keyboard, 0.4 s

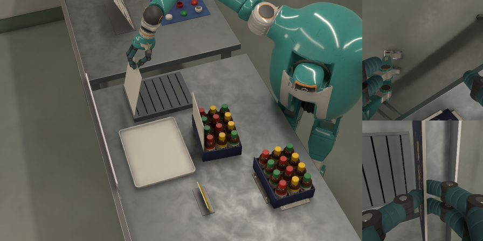R -233 1368 1503, -36 93 -10, -88 -37 -29, 0, tips 0 -7 145, 12 9 146, -12 8 146. L 762 1332 1015, 0 100 0, -41 0 -91, 90, tips 0 54 146, 12 -53 147, -12 -53 147. Base. Camera 1619, -3 75 66, 100 4 0

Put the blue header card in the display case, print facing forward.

R> d63 r43 s56 i1 l2
